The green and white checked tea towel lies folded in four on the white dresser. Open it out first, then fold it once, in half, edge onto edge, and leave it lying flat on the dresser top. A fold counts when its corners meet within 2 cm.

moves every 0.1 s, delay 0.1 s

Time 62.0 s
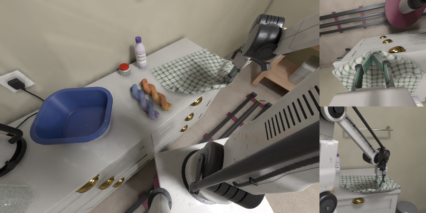C559 R591618363500600500422500438003e552486270

R501498499500500500540
R501496499
R502492498
R503484497
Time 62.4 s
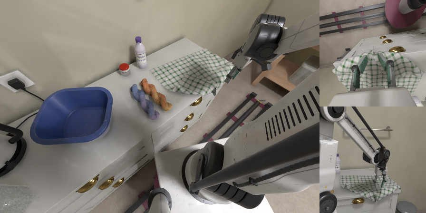C559 R591618363500600500422500438041e552486270

R502478497500500500509
R492479509500501500500
R479484524500502500516
R465494542500503500500
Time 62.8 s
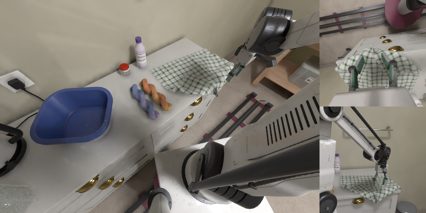C559 R592612363500600500422500438054e550485266

R456502552500503500519
R451508558500503500500
R448511560500503500518
R448514560500504501500
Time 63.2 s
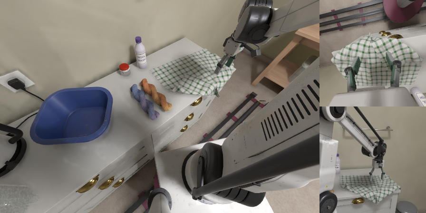C559 R580611377501600500420500440080e551486274

R449518560500504501517
R451521558501504501500
R453525557501504501515
R455527555501504500500
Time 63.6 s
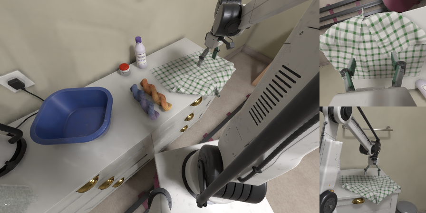C559 R564616396501600499417500444103e550491291

R456529554501504500514
R458529551501504500500
R462528547500504501507
R469523538500503501500
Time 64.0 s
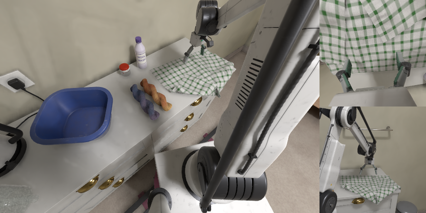C559 R550625413501600500415501447123e547498308

R477518529
R486510517
hold
R497502503
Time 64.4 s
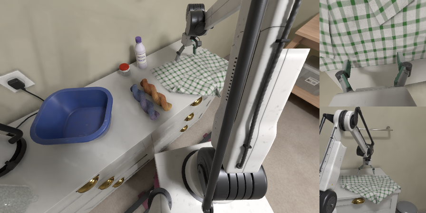C559 R542631423500600499414500450126e544504318

hold
hold
hold
R500506500
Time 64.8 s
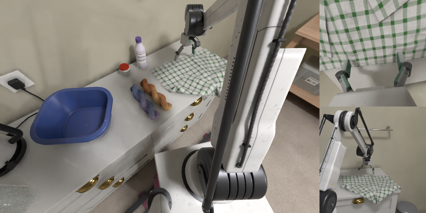C559 R541632424500600500414500450126e544505319

R500513500
R500519500
R500522500
R500522500
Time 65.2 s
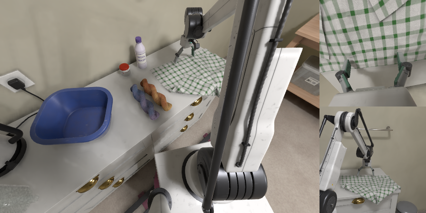C559 R541636424500600500414500450126e544506321

R500520500
R500514500
hold
hold
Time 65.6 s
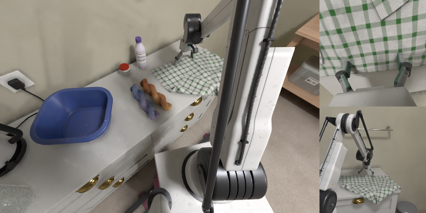C559 R541641424500600500414500450126e544508324

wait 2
R506502491
R512502481
R520502468500499500500
R526502459500498500500
